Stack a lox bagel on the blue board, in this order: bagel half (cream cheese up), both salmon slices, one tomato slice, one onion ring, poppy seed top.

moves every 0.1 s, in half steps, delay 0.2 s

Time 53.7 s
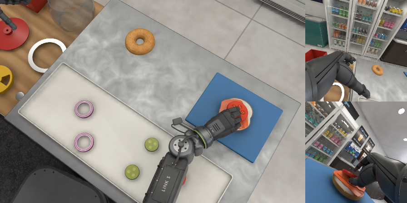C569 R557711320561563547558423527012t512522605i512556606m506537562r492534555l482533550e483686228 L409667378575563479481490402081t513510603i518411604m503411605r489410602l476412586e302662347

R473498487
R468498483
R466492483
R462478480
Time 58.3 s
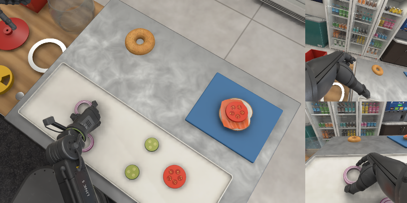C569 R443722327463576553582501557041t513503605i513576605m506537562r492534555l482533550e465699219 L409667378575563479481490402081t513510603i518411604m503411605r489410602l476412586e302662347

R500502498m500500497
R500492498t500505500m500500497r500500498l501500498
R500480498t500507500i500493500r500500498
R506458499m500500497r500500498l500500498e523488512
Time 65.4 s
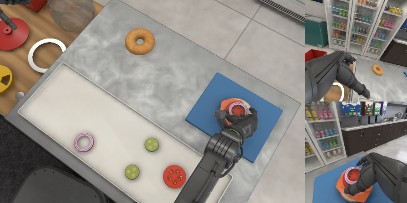C569 R561711322494571570600500509046t513499604i512579605m506537562r492534555l482533550e493673231 L409667378575563479481490402081t513510603i518411604m503411605r489410602l476412586e302662347

R421466571t500504500i500495500e494516520
R405482589t500508500i500493500
R398498599502500500500t500501500i500498500
R396508602t500508500i500492500
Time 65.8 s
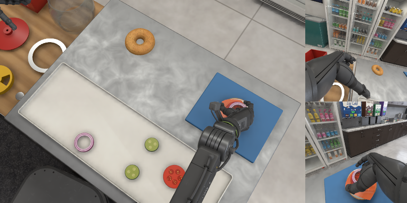C569 R555704326494571570600500509037t513505604i513573605m506537562r492534555l482533550e493673230 L409667378575563479481490402081t513510603i518411604m503411605r489410602l476412586e302662347

R395512604t500498500i500502500
R395514604502500500500
R395516604e460538585
R397516605e456532586
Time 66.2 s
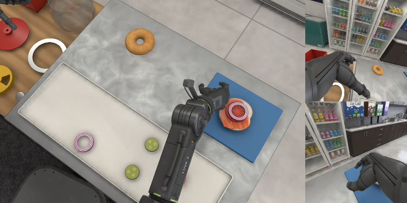C569 R540704342494571570600500509028t513511604i513567606m506537562r492534555l482533550e489680239 L409667378575563479481490402081t513510603i518411604m503411605r489410602l476412586e302662347

R397518605502500500500e453526590
R397518605e447522591
R395518604e443516593
R395518604502500500500e441510595
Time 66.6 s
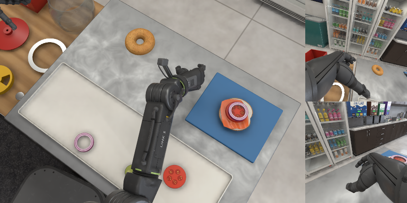C569 R524707358494571571600500509034t513507604i513571605m506537562r492534555l482533550e482686252 L409667378575563479481490402081t513510603i518411604m503411605r489410602l476412586e302662347

R398518603
R400518599502502500500
R411514588
R425512573502500500500
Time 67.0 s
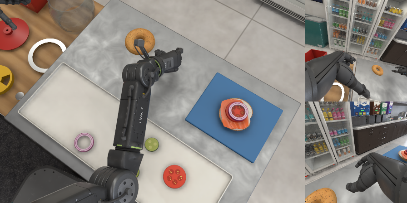C569 R510709372494570571600500509034t513507604i513571605m506537562r492534555l482533550e473688267 L409667378575563479481490402081t513510603i518411604m503411605r489410602l476412586e302662347

R449506547
hold
R491502507
hold
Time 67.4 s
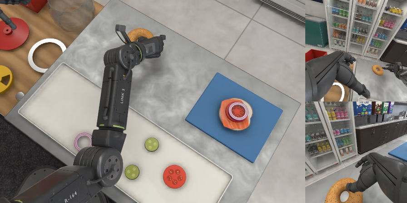C569 R496712387494569572600500508034t513507604i513571605m506537562r492534555l482533550e464687278 L409667378575563479481490402081t513510603i518411604m503411605r489410602l476412586e302662347

R498502500
hold
R500504500
R500524504
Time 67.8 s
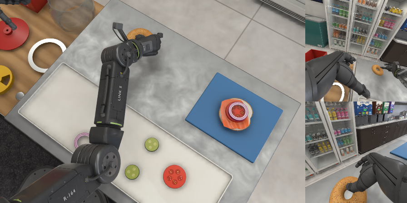C569 R495712388494569572600500508034t513507604i513571605m506537562r492534555l482533550e463687279 L409667378575563479481490402081t513510603i518411604m503411605r489410602l476412586e302662347

R499546510
R499558514
R497558514
R497546512
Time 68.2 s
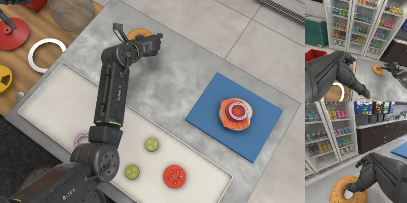C569 R495714389494569572600500508034t513507604i513571605m506537562r492534555l482533550e462687280 L409667378575563479481490402081t513510603i518411604m503411605r489410602l476412586e302662347

R499536506
R500522504
R500512500
hold
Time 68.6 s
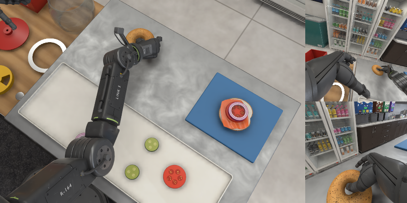C569 R494722391494569572600500509034t513507604i513571605m506537562r492534555l482533550e459686283 L409667378575563479481490402081t513510603i518411604m503411605r489410602l476412586e302662347

Rt500503500i500497500
Rt500509500i500492500
Rt500513500i500488500
Rt500511500i500488500
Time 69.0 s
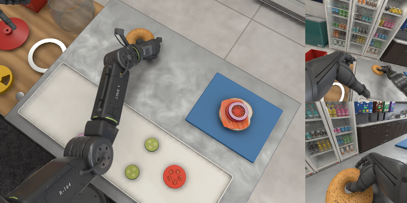C569 R494723391494569572600500508033t513508604i513570605m506537562r492533555l482533550e459686284 L409667378575563479481490402081t513510603i518411604m503411605r489410602l476412586e302662347

Rt499510500i500489500
Rt499508500i500494500
Rt499504500i500495500
Rt499503499i500497499
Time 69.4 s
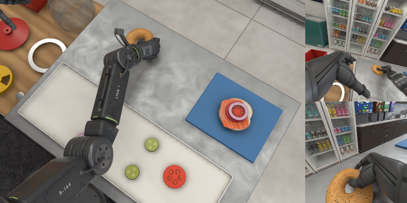C569 R494723391494569572600500508015t514520605i513557606m506537562r492533555l482533550e459686284 L409667378575563479481490402081t513510603i518411604m503411605r489410602l476412586e302662347

Rt500506498i501492498m500500499
Rt500509498i501489497m500500497r500500498l500500498
hold
Rt499505499i500494499m500500497r500500497l501500498
